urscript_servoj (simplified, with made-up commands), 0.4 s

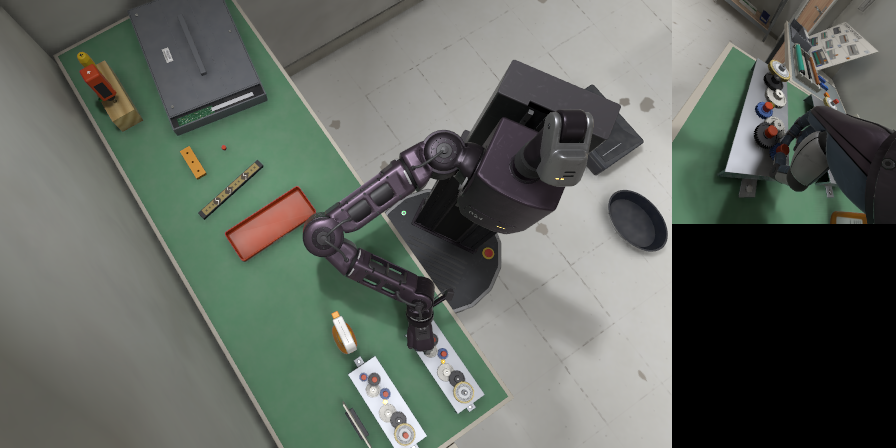R joints 78 36 -107 125 32 -60 71, 412 -2 903, 0 0 -100, 81 58 0, 3, tips 15 27 90, 15 49 92, 6 37 56, -8 34 50, -18 34 45. Torso joints 704. Base. Camera 545 -176 2234, -22 -12 -97, -45 89 0
servoj([1.3685, 0.6207, -1.8690, 2.1844, 0.5625, -1.0544, 1.2467])
rq_move(244)
set_thumb([0.015, 0.027, 0.090])
set_index([0.015, 0.049, 0.092])
set_middle([0.006, 0.037, 0.056])
set_ring([-0.008, 0.034, 0.050])
set_little([-0.018, 0.034, 0.045])
set_torso([0.704])
set_base([0.000, 0.000, 0.0000])

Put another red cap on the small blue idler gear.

servoj([1.3927, 0.6252, -1.8567, 2.2024, 0.5947, -1.0677, 1.2413])
rq_move(217)
set_thumb([0.014, 0.021, 0.091])
set_index([0.014, 0.057, 0.092])
set_middle([0.006, 0.037, 0.058])
set_ring([-0.008, 0.034, 0.051])
set_little([-0.018, 0.034, 0.046])
set_base([0.000, 0.000, 0.0001])
